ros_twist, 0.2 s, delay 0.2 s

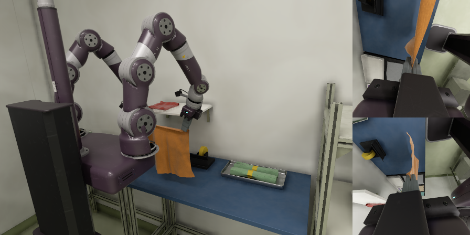R 358 -203 1150, 11 42 -90, -99 2 -12, 2. L 363 42 1116, 11 -9 -99, -99 -2 -11, 6. Base. Camera -502 -695 1480, 82 51 -27, 51 -86 -6

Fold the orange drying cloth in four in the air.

right_twist: {linear: {x: 0.000, y: 0.007, z: -0.018}, angular: {x: 0.01, y: 0.03, z: 0.00}}
right_gripper: {position: 0.000}
left_twist: {linear: {x: -0.009, y: 0.008, z: 0.028}, angular: {x: 0.11, y: -0.03, z: 0.01}}
left_gripper: {position: 0.000}
cmd_vel: {linear: {x: 0.000, y: 0.000}, angular: {z: 0.00}}
